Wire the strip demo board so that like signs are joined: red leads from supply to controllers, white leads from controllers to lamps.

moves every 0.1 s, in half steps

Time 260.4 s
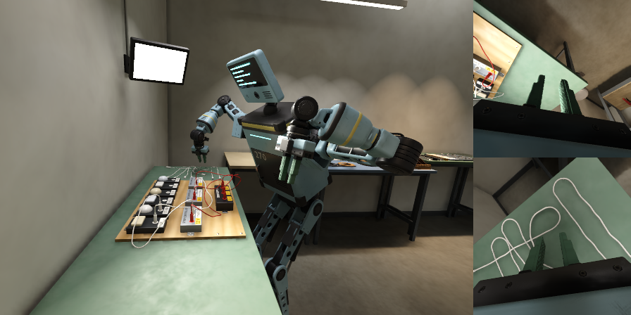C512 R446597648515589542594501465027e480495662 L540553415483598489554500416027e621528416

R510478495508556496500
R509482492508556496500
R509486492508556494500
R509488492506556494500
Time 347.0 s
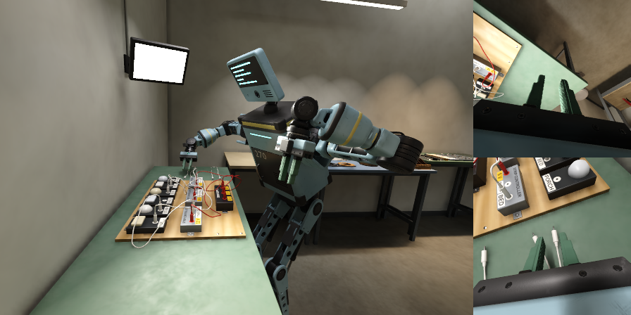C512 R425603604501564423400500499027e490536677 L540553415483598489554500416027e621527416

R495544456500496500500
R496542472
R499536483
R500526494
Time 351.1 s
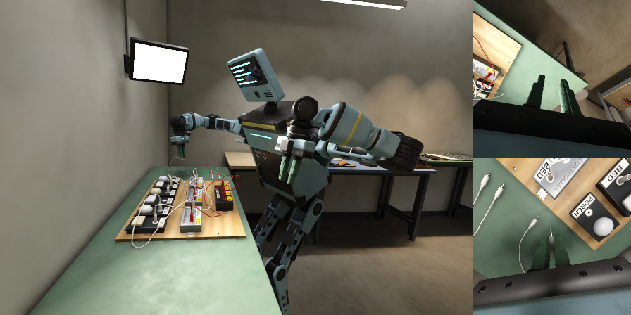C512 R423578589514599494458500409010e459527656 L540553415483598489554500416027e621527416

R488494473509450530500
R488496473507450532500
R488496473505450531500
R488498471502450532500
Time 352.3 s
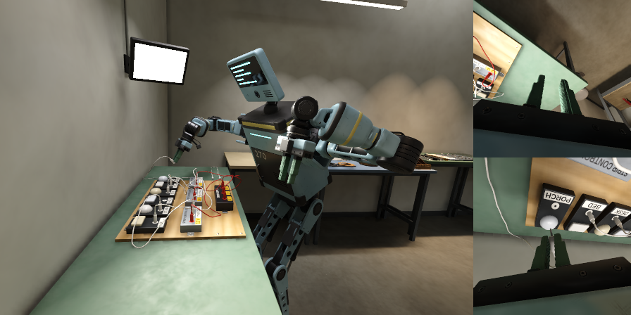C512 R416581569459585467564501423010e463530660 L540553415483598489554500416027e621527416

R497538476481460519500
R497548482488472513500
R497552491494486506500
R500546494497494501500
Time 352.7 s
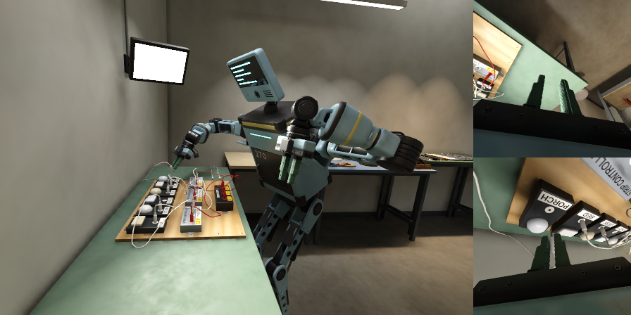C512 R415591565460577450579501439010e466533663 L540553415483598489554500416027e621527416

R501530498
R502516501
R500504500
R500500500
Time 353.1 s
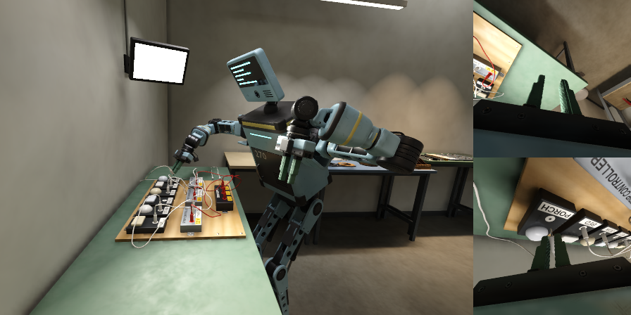C512 R416595564460576449579501439010e465534662 L540553415483598489554500416027e621527416

hold
R500498500
R500488500
R499474502
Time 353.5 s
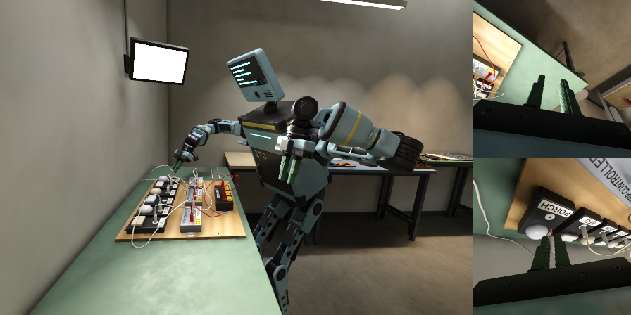C512 R416593564460577449579501439010e465533662 L540553415483598489554500416027e621527416

R500456506503506499500
R501444511506514494500
R502446520513530485500
R504454527519542479500e475478479
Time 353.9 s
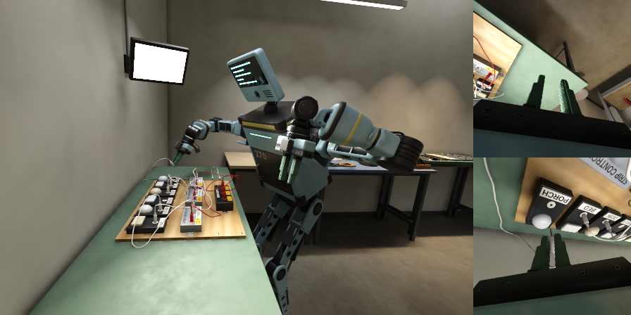C512 R416582568459583461569500428010e465532662 L540553415483598489554500416027e621527416

R505466531521550475500e469474473
R506476533519550474500e471478474
R508486534515550471500e473484473
R510488535512550470500e478484476
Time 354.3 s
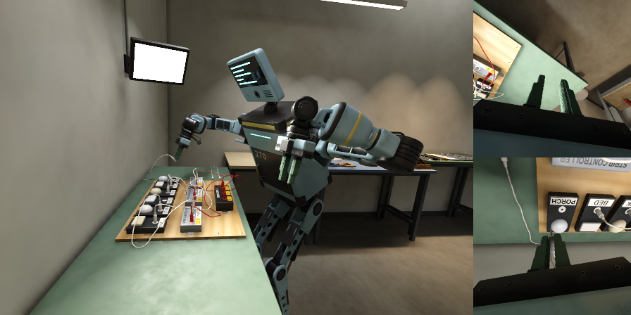C512 R417577575467594487538500407010e459527657 L540553415483598489554500416027e621527416

R511490533510550470500
R512494533508550469500
R513496531504550468500
R513498531502550467500
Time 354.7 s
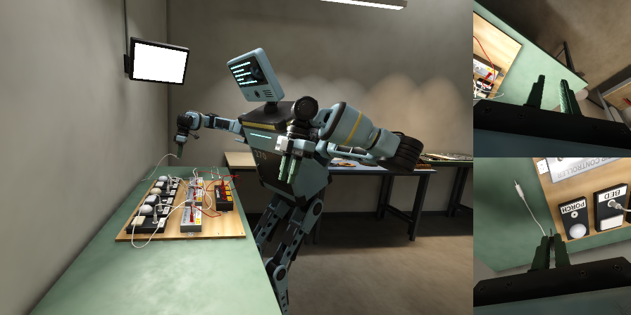C512 R420576582488599500501500400010e457525654 L540553415483598489554500416027e621527416

R514500530498548468500
R512502527496548467500
R512502527493550468500
R510504526491550470500
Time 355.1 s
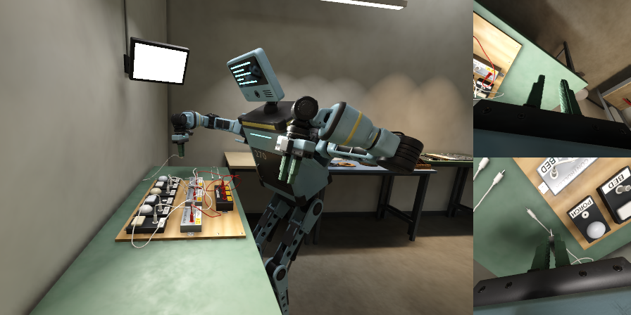C512 R422576587509600498469500405010e458526655 L540553415483598489554500416027e621527416

R511506525486550470500
R512508523483548474500
R510508522481548475500
R508510520478550476500
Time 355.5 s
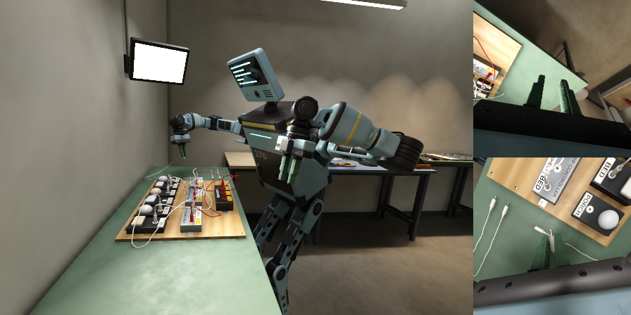C512 R425577592525595480437500422010e463529660 L540553415483598489554500416027e621527416

R505514518478550478500
R503518518475548479500
R501524515472550483500
R501530515471550485500
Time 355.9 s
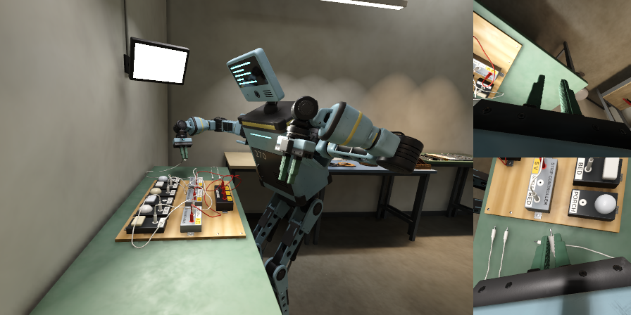C512 R425581596526584453413500451010e473532668 L540553415483598489554500416027e621527416

R500540515470548488500e558520535 Le498500499
R498552512471548491500
R497568510471546493500
R496580507474540496500
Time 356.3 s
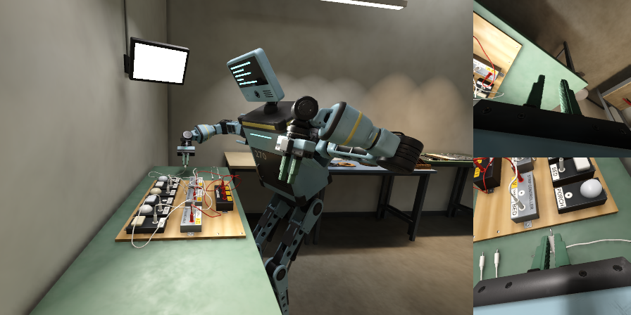C512 R425592598512570429401501485010e484535674 L540553415483598489554500416027e621527416

R496580507484526499500
R497570503494512500500
R500550500
R500532500
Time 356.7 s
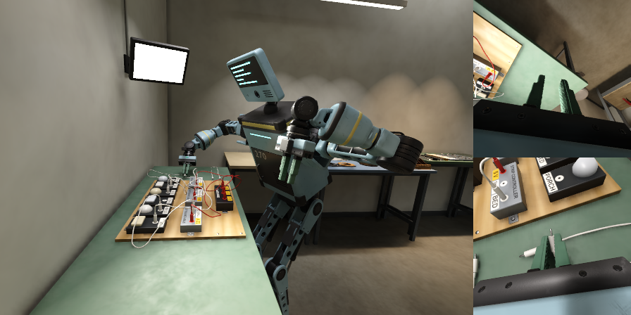C512 R425607599503564423400501497010e483536674 L540553415483598489554500416027e621527416

R499516502
hold
hold
hold
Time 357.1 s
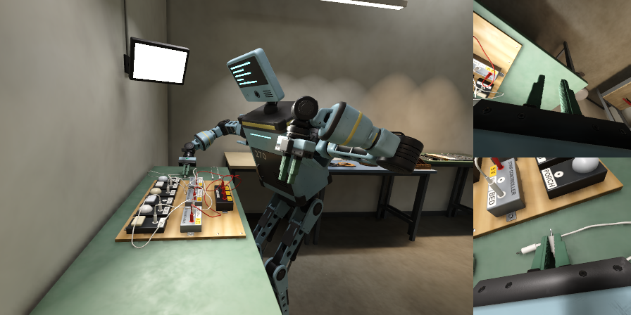C512 R425609599503564423400501497010e482536674 L540553415483598489554500416027e621527416

hold
hold
hold
R501504498500500500509
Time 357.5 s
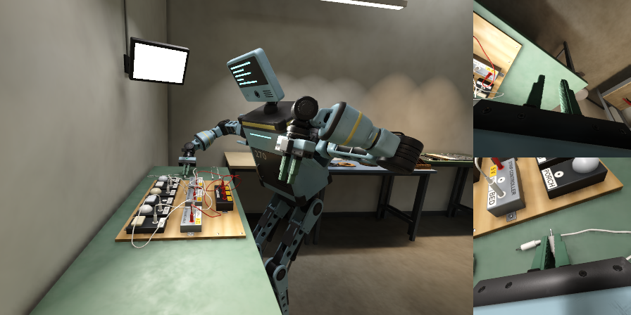C512 R425609599503564423400501497010e482536674 L540553415483598489554500416027e621527416

R501510498
R500512500
R500512500
R500512500502502501500
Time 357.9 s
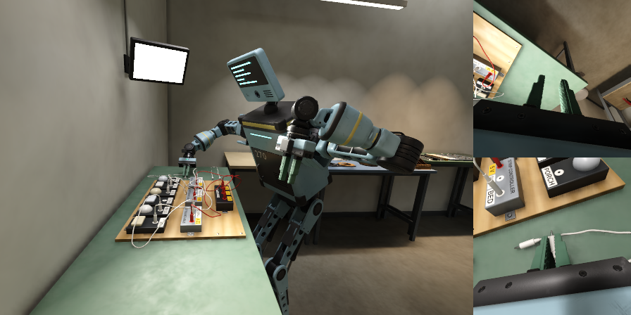C512 R425610599502563423400501497011e482536673 L540553415483598489554500416027e621527416

R500516500
R500518500502500501509
hold
R502508501
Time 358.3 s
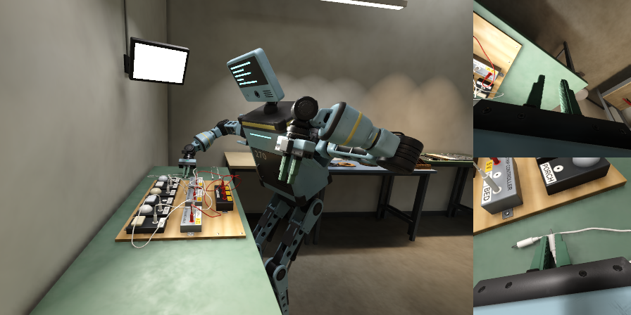C512 R425612599502564423400500498012e481536673 L540553415483598489554500416027e621527416

R500506500
hold
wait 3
R500506500502500501490
hold
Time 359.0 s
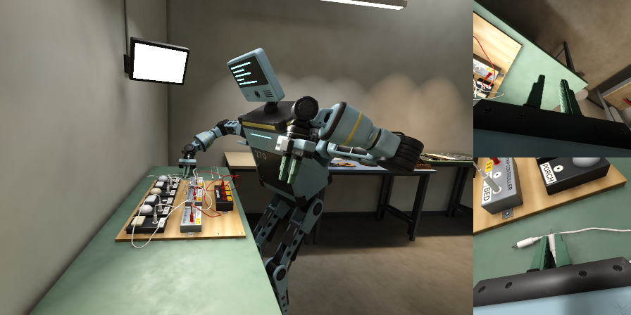C512 R425612599502564423400500498011e481536673 L540553415483598489554500416027e621527416

hold
hold
hold
R500494500
R500478500
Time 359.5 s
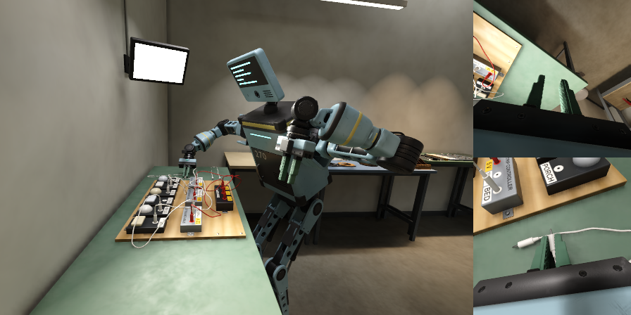C512 R425611599502564424400500498011e481536673 L540553415483598489554500416027e621527416

R501450498502496501500e520504509
R503426497506488500500e520502511
R504412493516474501500e498496499
R505414491527458502500e471490486
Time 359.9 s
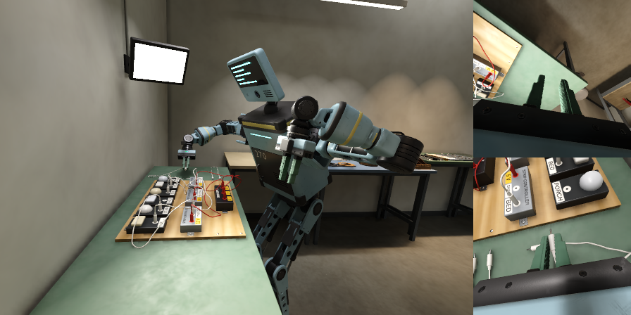C512 R426595598511571430401500484011e484536675 L540553416483598489554500416027e621527416

R502426488532452506500
R502446488530450510500
R500460485529450514500
R499468483529448515500
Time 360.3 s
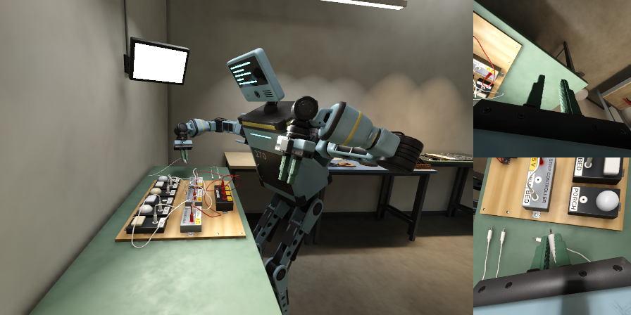C512 R426584595526586455414500449011e474533669 L540553415483598489554500416027e621527416

R497474482528450517500
R495480482526450519500
R493484481522450522500
R494486479520450523500
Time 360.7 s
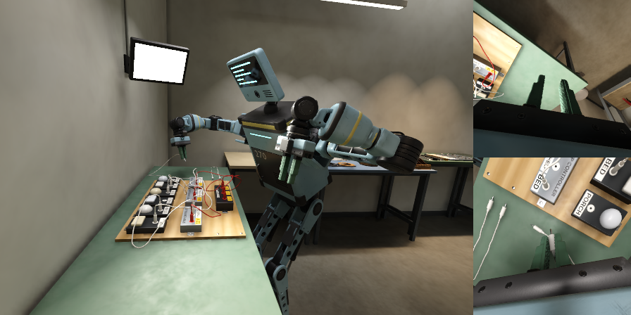C512 R424580592524595482439500421011e463529661 L540553415483598489554500416027e621527416

R492488479517450526500
R490490478516452528500
R489492475514452530500
R488494473509450530500
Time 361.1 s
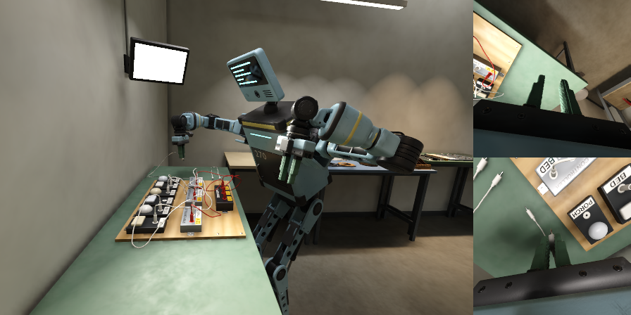C512 R422578587507600498472500404011e458527655 L540553415483598489554500416027e621527416

R488496473507450532500e488488490
R488498471505450531500e496490494
R488498471500450532500e500496500
R487500469498450531500
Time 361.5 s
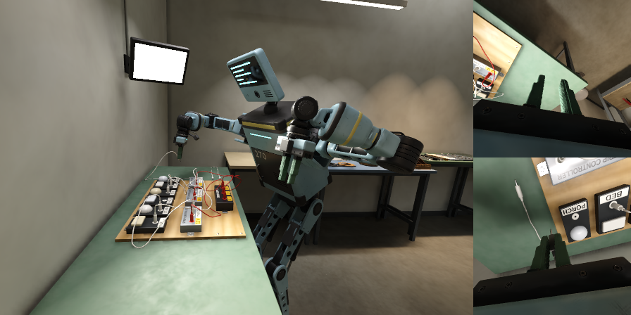C512 R420577580483599499509500400011e456525653 L540553415483598489554500416027e621527416

R487502469494452532500
R489504469492452531500
R489506467488452530500
R490510465486450529500
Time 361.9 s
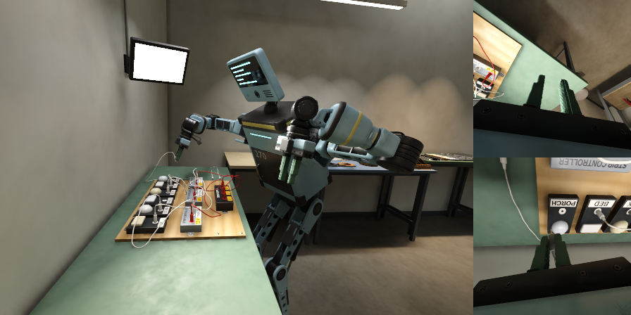C512 R417579573465592483544500410011e459527656 L540553415483598489554500416027e621527416

R491516468485450529500
R493520468481450526500
R496528472481454521500
R497538476481460519500
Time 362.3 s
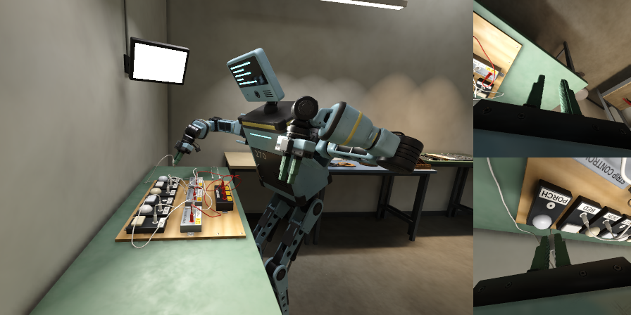C512 R416584566460581457573500432011e464531662 L540553415483598489554500416027e621527416

R499550483488472513500
R499554489492486506500
R500544494
R501530498
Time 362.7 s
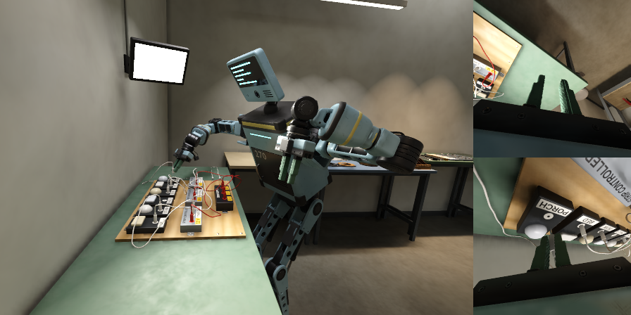C512 R416594564461577449579500439011e465533662 L540553415483598489554500416027e621527416

R500514500500500500500
R500504500
hold
hold
R500504500
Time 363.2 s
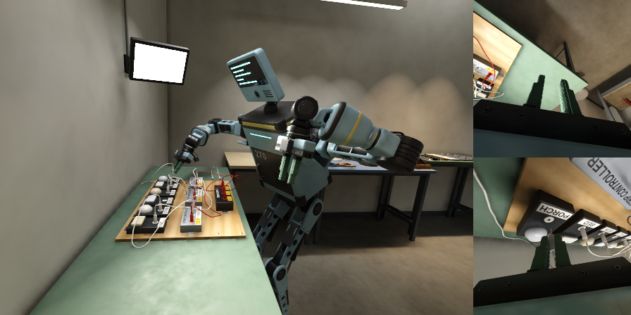C512 R416595564461577449579500439011e465533662 L540553415483598489554500416027e621527416

R499508502
R501510503
R502512501
R502512501
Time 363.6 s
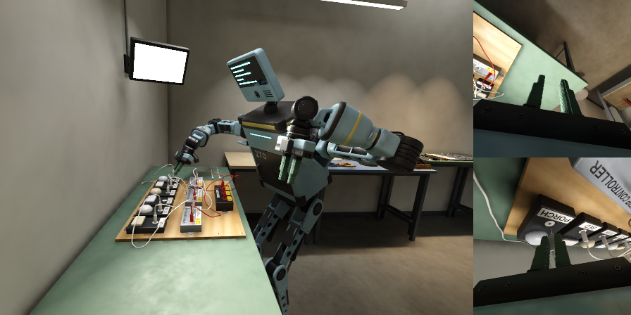C512 R416597564461577449579500439011e465534662 L540553415483598489554500416027e621527416

R500514500
R500514500
R500514500
R500512500
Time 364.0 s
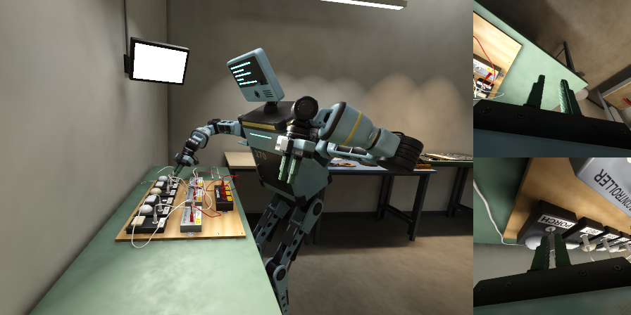C512 R416600565461577449579500439011e464534661 L540553415483598489554500416027e621527416

R500510500
R500508500
hold
hold
R500510500
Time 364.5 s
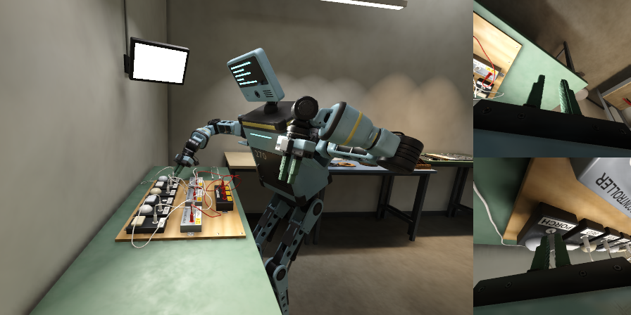C512 R416601565461576449579500439011e464534661 L540553415483598489554500416027e621527416

R500516500
R500522500
R500522500
R500526500
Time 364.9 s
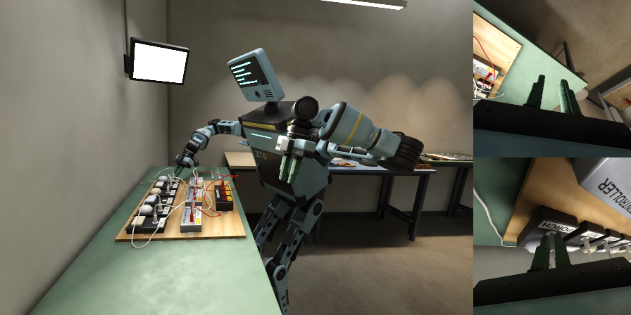C512 R417602565460576448579500439011e464535661 L541553416483598489554500416027e621527416

R500530500503500497500
R500526500
hold
hold
R500516500
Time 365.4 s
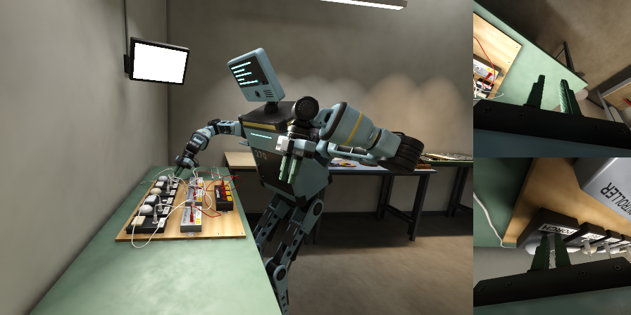C512 R416603565460575448579500439011e464535661 L541553416483598489554500416027e621527416

R500510500
R500502500
R500498500
R500496500
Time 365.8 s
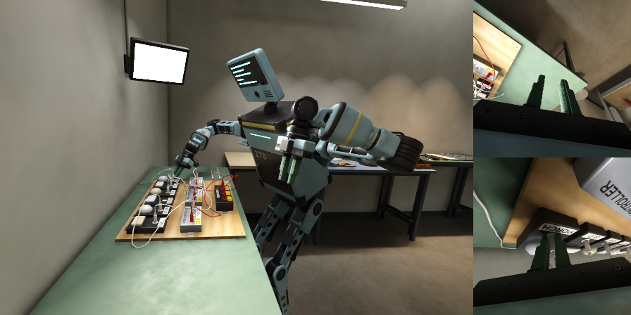C512 R416603564461577449579500439011e464535661 L540553415483598489554500416027e621527416

hold
hold
R500500500
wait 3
R502500501500500500516
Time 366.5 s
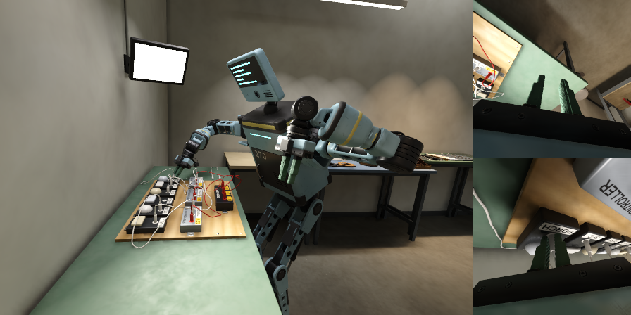C512 R416603564461577449579500439011e464535661 L540553415483598489554500416027e621527416

hold
hold
hold
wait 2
R501488504
